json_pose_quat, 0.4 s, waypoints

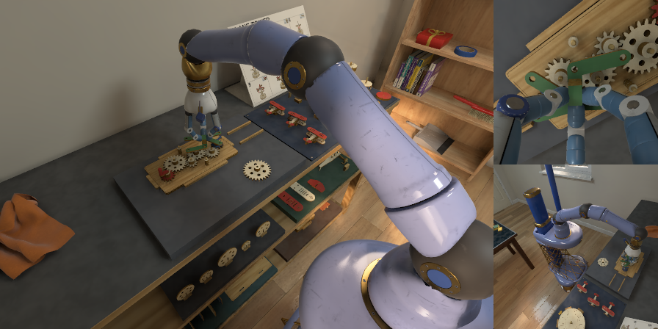R 670 -56 104, -2 6 -100, 95 33 0, 7, tips 0 -14 146, 12 7 146, -6 4 144. Base. Camera 162 329 606, 47 -53 -71, -75 -66 0
{"arm": {"position": [0.670, -0.056, 0.104], "rotation": [0.024, -0.580, -0.814, -0.018], "gripper": 0.007, "thumb": [0.000, -0.014, 0.146], "index": [0.012, 0.007, 0.146], "middle": [-0.006, 0.004, 0.144]}, "base": [0.000, 0.000, 0.000]}

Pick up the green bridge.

{"arm": {"position": [0.674, -0.019, 0.097], "rotation": [0.032, -0.684, -0.728, -0.017], "gripper": 0.000, "thumb": [0.000, -0.005, 0.142], "index": [0.005, -0.004, 0.141], "middle": [-0.003, 0.002, 0.142]}}
